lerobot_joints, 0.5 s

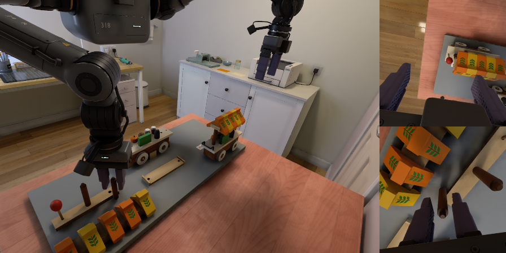R joints 87 47 -112 94 -66 -4 2, 480 -300 86, 0 0 -100, -71 -70 0, 30. L joints 119 22 -129 72 -73 34 135, 604 238 331, 0 0 -100, 0 -100 0, 94. Torso joints 627. Base. Camera 839 -454 486, -54 67 -51, 74 66 9
{"right_j1.pos": 87.2, "right_j2.pos": 47.3, "right_j3.pos": -112.0, "right_j4.pos": 94.4, "right_j5.pos": -66.5, "right_j6.pos": -3.6, "right_j7.pos": 2.4, "right_grip.pos": 31, "left_j1.pos": 119.4, "left_j2.pos": 21.8, "left_j3.pos": -128.8, "left_j4.pos": 71.6, "left_j5.pos": -73.3, "left_j6.pos": 34.1, "left_j7.pos": 135.4, "left_grip.pos": 100, "t1.pos": 626.8, "forward.pos": 0.0, "left.pos": 0.0, "turn_left.pos": 0.0}

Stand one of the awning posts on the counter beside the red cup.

{"right_j1.pos": 86.7, "right_j2.pos": 47.2, "right_j3.pos": -112.0, "right_j4.pos": 94.2, "right_j5.pos": -65.8, "right_j6.pos": -4.0, "right_j7.pos": 2.3, "right_grip.pos": 0, "left_j1.pos": 119.4, "left_j2.pos": 21.9, "left_j3.pos": -128.8, "left_j4.pos": 71.6, "left_j5.pos": -73.3, "left_j6.pos": 34.1, "left_j7.pos": 135.4, "left_grip.pos": 100, "t1.pos": 626.8, "forward.pos": 0.0, "left.pos": 0.1, "turn_left.pos": 0.0}
